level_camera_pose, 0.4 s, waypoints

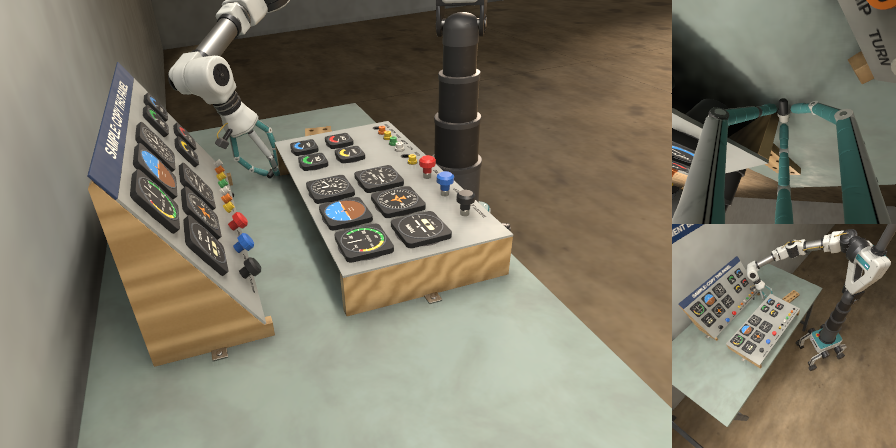R -208 574 1206, 31 91 26, -57 -5 82, 28, tips 0 -19 199, 16 10 199, -20 12 200. Base. Camera 1392, -4 53 85, 100 8 0
R448643551531591526443495582028t500500500i500500500m500500500 B500500500

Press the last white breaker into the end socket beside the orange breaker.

R448643552531591526443495582021t500506500i496498500m499500500
